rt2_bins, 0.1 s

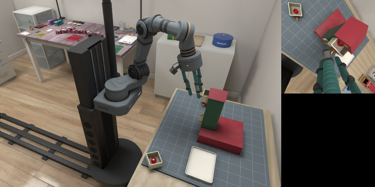R 506 -7 244, 33 1 -94, 94 0 33, 43. Base. Camera 561 -795 804, -32 73 -61, 92 40 0

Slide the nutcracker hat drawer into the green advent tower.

0 132 128 128 128 128 128 184 128 128 128
